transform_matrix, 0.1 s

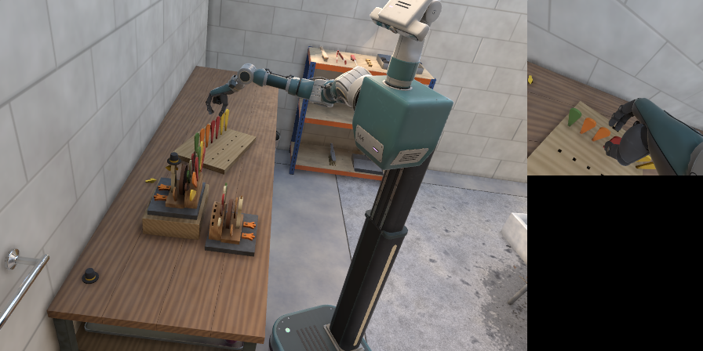R 333 -711 215, 8 4 -100, 75 -67 4, 26, tips 14 26 124, 24 67 125, 6 67 125, -10 40 66, -22 39 59. Base. Camera 833 827 960, -38 -75 -54, -92 37 13
matrix: 0.662 0.745 0.082 0.333 0.745 -0.666 0.039 -0.711 0.084 0.035 -0.996 0.215; gripper: 0.026; thumb: 0.014 0.026 0.124; index: 0.024 0.067 0.125; middle: 0.006 0.067 0.125; ring: -0.010 0.040 0.066; little: -0.022 0.039 0.059
base: 0.000 0.000 0.000

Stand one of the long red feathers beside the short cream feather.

matrix: 0.680 0.732 0.043 0.324 0.733 -0.681 -0.011 -0.760 0.021 0.039 -0.999 0.195; middle: 0.006 0.068 0.125; ring: -0.010 0.041 0.065; little: -0.021 0.040 0.060
